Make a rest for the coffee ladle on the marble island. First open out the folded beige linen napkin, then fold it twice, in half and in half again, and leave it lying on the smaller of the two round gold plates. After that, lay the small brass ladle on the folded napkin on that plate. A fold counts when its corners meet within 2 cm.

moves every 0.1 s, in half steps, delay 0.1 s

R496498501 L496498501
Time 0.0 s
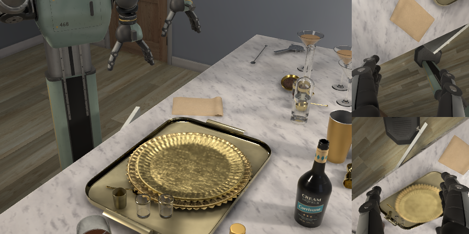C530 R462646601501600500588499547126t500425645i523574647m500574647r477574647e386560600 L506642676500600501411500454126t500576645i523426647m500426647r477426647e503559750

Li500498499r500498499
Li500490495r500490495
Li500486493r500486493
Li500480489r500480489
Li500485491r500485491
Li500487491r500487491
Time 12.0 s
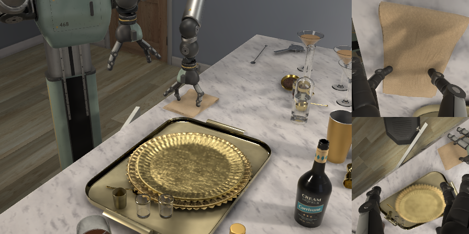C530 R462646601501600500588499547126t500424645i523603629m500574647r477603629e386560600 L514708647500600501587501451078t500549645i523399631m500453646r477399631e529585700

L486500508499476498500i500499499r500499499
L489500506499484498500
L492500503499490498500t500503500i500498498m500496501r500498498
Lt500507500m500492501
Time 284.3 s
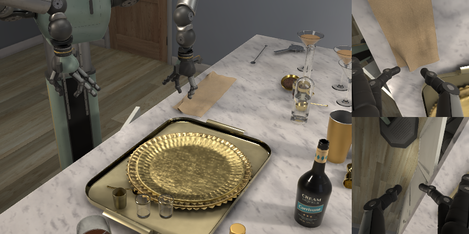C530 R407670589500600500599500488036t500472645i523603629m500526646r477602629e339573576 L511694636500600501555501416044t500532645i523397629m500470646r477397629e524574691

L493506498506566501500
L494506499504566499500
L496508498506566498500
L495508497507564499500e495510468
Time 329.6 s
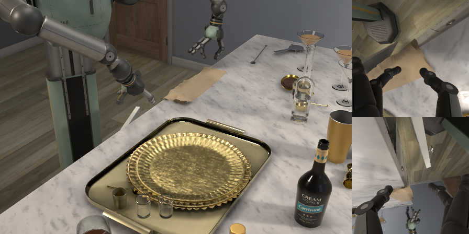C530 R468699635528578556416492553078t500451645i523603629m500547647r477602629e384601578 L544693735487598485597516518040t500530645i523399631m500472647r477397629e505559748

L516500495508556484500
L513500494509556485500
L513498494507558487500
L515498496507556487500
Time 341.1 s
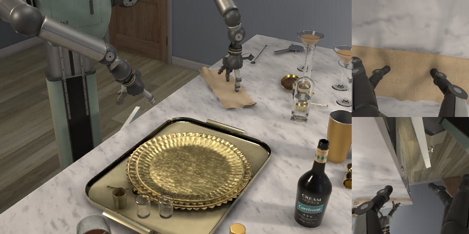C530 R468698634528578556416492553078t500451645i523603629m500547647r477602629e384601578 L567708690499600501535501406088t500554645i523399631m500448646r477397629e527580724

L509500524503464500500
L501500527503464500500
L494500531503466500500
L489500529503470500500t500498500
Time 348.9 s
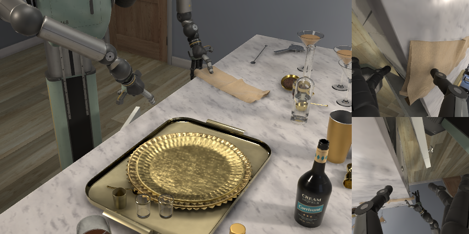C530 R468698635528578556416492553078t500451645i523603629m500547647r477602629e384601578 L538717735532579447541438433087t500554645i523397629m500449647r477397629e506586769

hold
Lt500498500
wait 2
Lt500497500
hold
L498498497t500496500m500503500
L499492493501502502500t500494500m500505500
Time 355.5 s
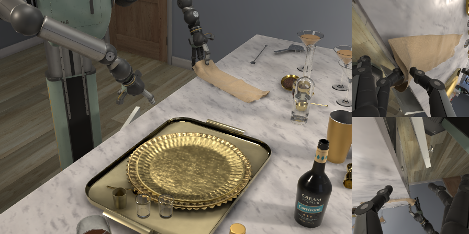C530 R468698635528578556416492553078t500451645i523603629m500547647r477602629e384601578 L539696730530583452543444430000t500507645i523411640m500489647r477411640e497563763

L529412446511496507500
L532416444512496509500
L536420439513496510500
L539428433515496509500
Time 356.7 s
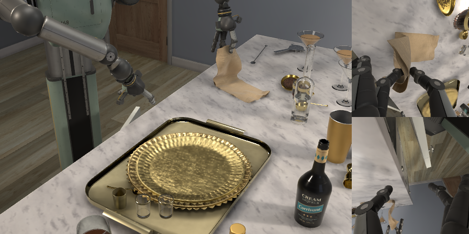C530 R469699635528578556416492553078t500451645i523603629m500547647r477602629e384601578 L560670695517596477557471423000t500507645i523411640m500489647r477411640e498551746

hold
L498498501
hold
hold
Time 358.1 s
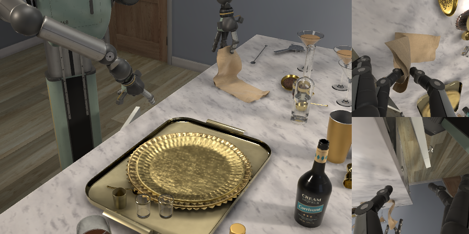C530 R468698635528578555416493553078t500451645i523603629m500547647r477602629e384601578 L562671694512598483558479421000t500507645i523411640m500489647r477411640e505554741

L520510474526498520500
L522512473526496520500
L523514471526496520500
L526520469526498520500
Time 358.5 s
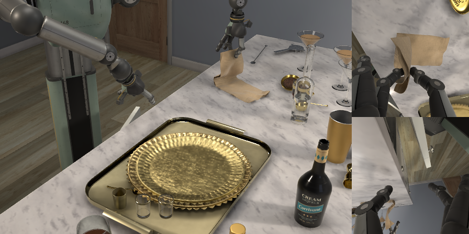C530 R469699634528578556416492553078t500451645i523603629m500547647r477602629e384601578 L568674688497600503562504421000t500507645i523411640m500489647r477411640e516558720

L530528466525498519500e545560376
L530536464524498517500e539576375
L533544461520498515500
L535550460518498514500
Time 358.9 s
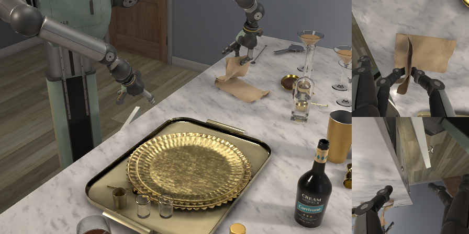C530 R469699635528578556416492553078t500451645i523603629m500547647r477602629e384601578 L574680680483596521560527425000t500507645i523411640m500489647r477411640e524573693

L528542468513498510500
L515528478509500505500
L504512492
L498500501500500500500
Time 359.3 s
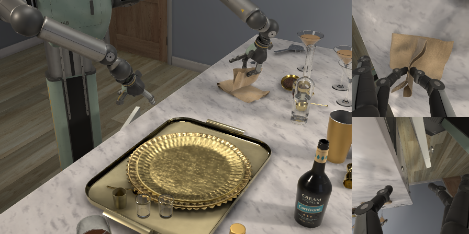C530 R469699634528578556416492553078t500451645i523603629m500547647r477602629e384601578 L580689673476592530559538429000t500507645i523411640m500489647r477411640e525586679

hold
L497498502
hold
hold
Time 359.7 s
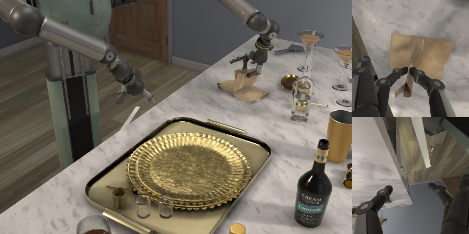C530 R468698635528578556416493553078t500451645i523603629m500547647r477602629e384601578 L580689673476593529559538428000t500507645i523411640m500489647r477411640e525587679

L496496501
L493496501
hold
hold
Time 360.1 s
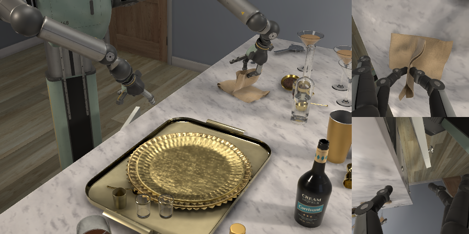C530 R468699634528578556416492553078t500451645i523603629m500547647r477602629e384601578 L580689673476593529559538428000t500507645i523411640m500489647r477411640e525586679

hold
L502506496495500497500
L507514489491500492500
L514524482484500487500
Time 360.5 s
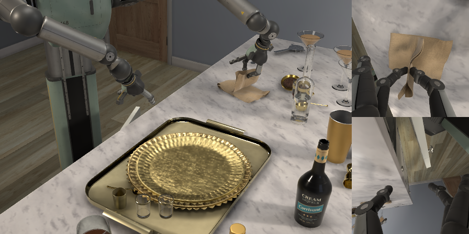C530 R468699634528578556416492553078t500451645i523603629m500547647r477602629e384601578 L580690672478594527559535428000t500507645i523411640m500489647r477411640e526586681

L517532474479500483500
L516536475482500484500
L514536479487500487500
L512534483491500492500
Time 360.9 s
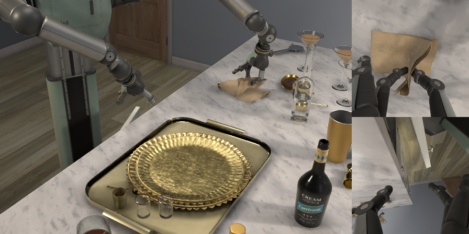C530 R468698635528578556416492553078t500451645i523603629m500547647r477602629e384601578 L585698667488598515562519424000t500507645i523411640m500489647r477411640e528588687

L509528488493500495500
L504516492495500497500
hold
hold
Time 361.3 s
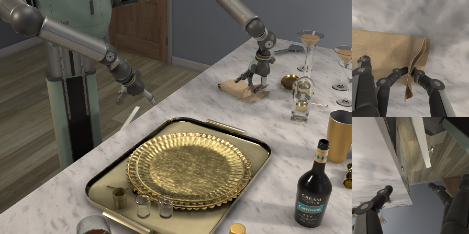C530 R469699634528578556416492553078t500451645i523603629m500547647r477602629e384601578 L587704664491599511563514423000t500507645i523411640m500489647r477411640e529591688

hold
hold
hold
L497498500499500498500t500481489i500499499m500532482r500499499
L496500498498500497500t500492495i500494495m500518491r500494495
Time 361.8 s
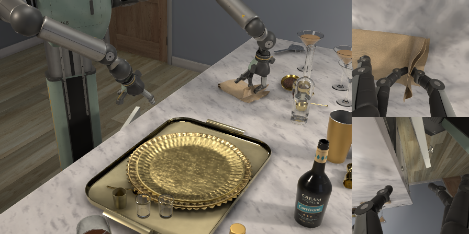C530 R468699634528578556416492553078t500451645i523603629m500547647r477602629e384601578 L587704664491599511563514423000t500507645i523411640m500489647r477411640e529591688

L498502497495500494500t500506499i500490492m500501498r500490492
L501504494492500493500t500510500i500487490m500494500r500487490
L503504490492500493500t500511500m500493500
L506504485491500492500
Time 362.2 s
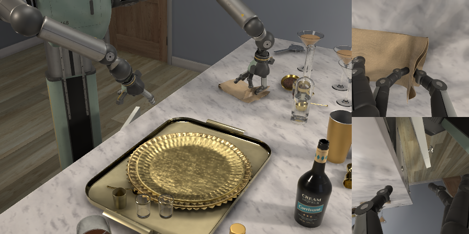C530 R468698635528578556416492553078t500451645i523603629m500547647r477602629e384601578 L587705663495600506563508423007t500513645i523400632m500488646r477400632e530591691

L507502477490500490500t500504500
L508500471488500491500t500501500m500499500
L510496467488500491500
L511496466490500490500
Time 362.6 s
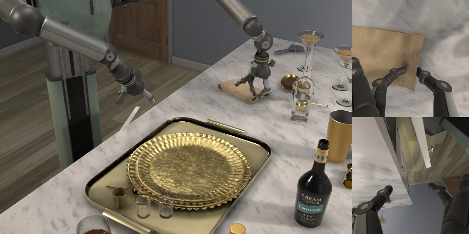C530 R468699635528578556416492553078t500451645i523603629m500547647r477602629e384601578 L590706657501600499563498423017t500518645i523397629m500484647r477397629e530591693

L508494468491500492500
L506494475492500493500
L502494486
hold
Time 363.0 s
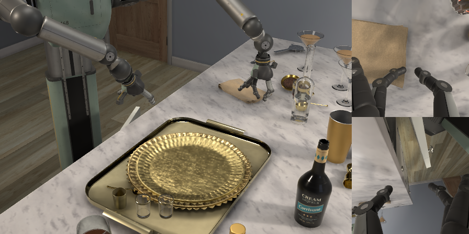C530 R468699634528578556416492553078t500451645i523603629m500547647r477602629e384601578 L592706650506600493563490423017t500518645i523397629m500484647r477397629e530591693

hold
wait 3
L497496502
L495496504499500498500
hold
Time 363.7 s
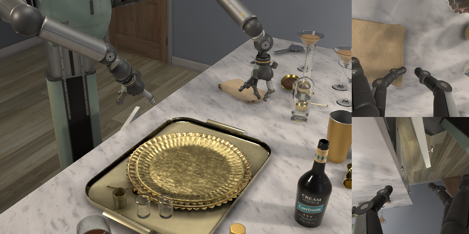C530 R468699634528578556416492553078t500451645i523603629m500547647r477602629e384601578 L592705650507599492563490423017t500518645i523397629m500484647r477397629e530591694

hold
hold
L500482497t500504500m500496500
L499468496501500502500t500507500m500493500
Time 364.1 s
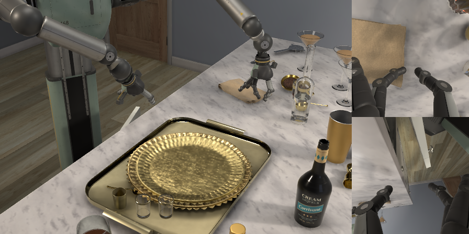C530 R469699635528578556416492553078t500451645i523603629m500547647r477602629e384601578 L593704650507599492563489423018t500519645i523397629m500483647r477397629e530590694

L492460503502498503500t500510500m500490500
L482458516504496505500t500511500m500489500
L466454532508490507500t500512500m500488500
L455454540509484508500t500512500m500488500
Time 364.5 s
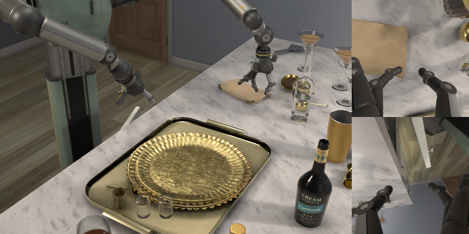C530 R468699634528578556416492553078t500451645i523603629m500547647r477602629e384601578 L589696653504600496566494425042t500530645i523397629m500471647r477397629e529584696

L458464538508484507500t500513500m500488500
L467478529505486506500t500513500m500488500
L481490515504492505500t500513500m500489500
Lt500509500
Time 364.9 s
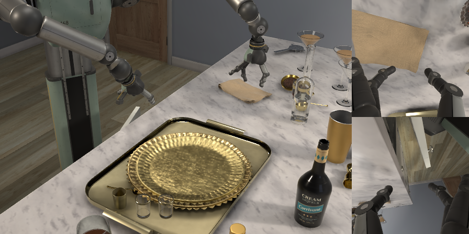C530 R468698635528578556416492553078t500451645i523603629m500547647r477602629e384601578 L583691659500600500573500432070t500544645i523397629m500457647r477397629e528579701

hold
L496498501m500498500
L494496502500498500500
L497496505500482500500t500504500m500496500
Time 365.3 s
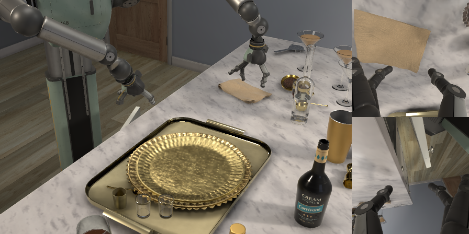C530 R468699634528578556416492553078t500451645i523603629m500547647r477602629e384601578 L583691659499600500574501432079t500549645i523397629m500453647r477397629e528579701

L496498508500464500500
L496500511500444500500
L493502513500426500500
L494500515500414500500
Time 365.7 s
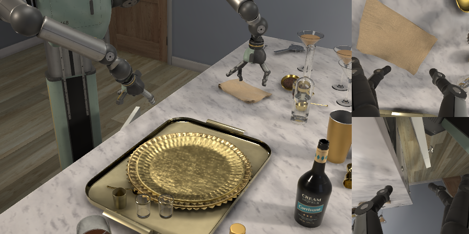C530 R468699634528578556416492553078t500451645i523603629m500547647r477602629e384601578 L582691661500600500594500467085t500552645i523397629m500449647r477397629e529581705

L494500518500410500500
L494500518500410500500
L492500516500410500500
L494500515500410500500
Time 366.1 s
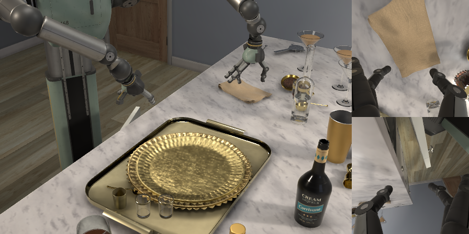C530 R468698635528578556416492553078t500451645i523603629m500547647r477602629e384601578 L582692665500600500594500533085t500552645i523397629m500449647r477397629e530585711

L494502518500410500500
L494504518500410500500
L494504518500408500500
L494504518500410500500
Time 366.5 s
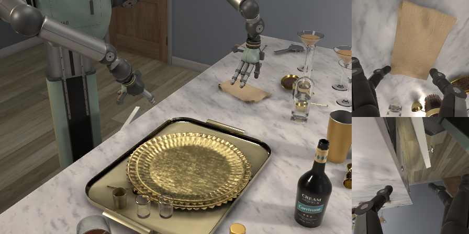C530 R468699635528578556416492553078t500451645i523603629m500547647r477602629e384601578 L581693668500600500552500586085t500552645i523397629m500449647r477397629e531590717

L492506519500410500500
L492506519500410500500
L492506519500412500500
L494506518498414501500
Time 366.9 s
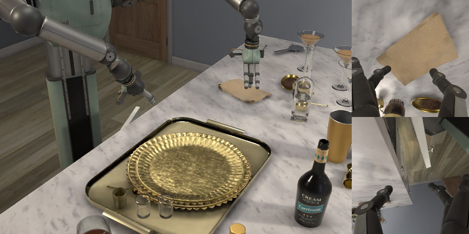C530 R468699635528578556416492553078t500451645i523603629m500547647r477602629e384601578 L580695672501600500486500599085t500552645i523397629m500449647r477397629e532594722

L492504516498420501500
L493502513500436500500
L493500508500456500500
L497500505500478500500
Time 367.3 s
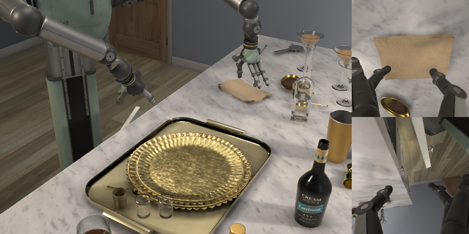C530 R468699635528578556416492553078t500451645i523603629m500547647r477602629e384601578 L579696674500600500442500581085t500552645i523397629m500449647r477397629e532597726

hold
hold
hold
L496502501
L497514502
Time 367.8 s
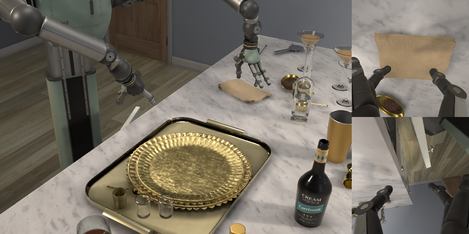C530 R468699635528578556416492553078t500451645i523603629m500547647r477602629e384601578 L580697674500600500439500580085t500552645i523397629m500449647r477397629e532597726

L497526502
L497532502
L497534502
L497532502499500498500
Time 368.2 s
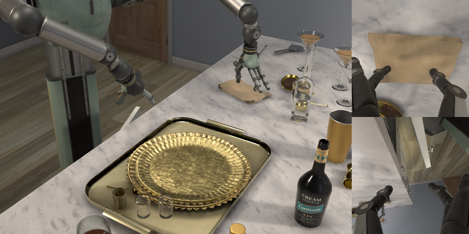C530 R468699634528578556416492553078t500451645i523603629m500547647r477602629e384601578 L580704675500600500440500580085t500552645i523397629m500449647r477397629e532599724

L496524501
hold
hold
L497498500
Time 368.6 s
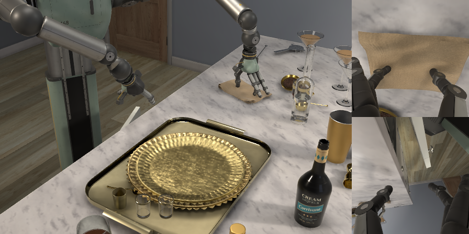C530 R468699635528578556416492553078t500451645i523603629m500547647r477602629e384601578 L579707675501600500440501580085t500552645i523397629m500449647r477397629e532600723

hold
L498500501
L497500502
hold
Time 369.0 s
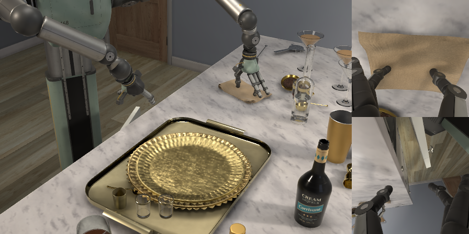C530 R468699634528578556416492553078t500451645i523603629m500547647r477602629e384601578 L580708675501600499440501580085t500553645i523397629m500449647r477397629e532600723

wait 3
Lt500500499
L497500502
L497502502
hold
